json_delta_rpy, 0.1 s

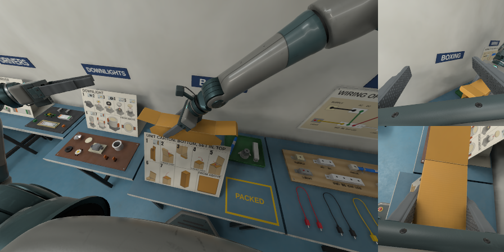R 452 175 337, 0 63 -77, 100 0 0, 71. L 453 447 526, 74 -67 -7, -62 -71 33, 128. Base. Camera 129 19 755, 64 14 -76, 21 -98 0

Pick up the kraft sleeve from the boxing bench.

{"right": {"grip": 0.48}, "base": {"forward": -22.7, "left": 0.2, "turn_left": 0.0}}
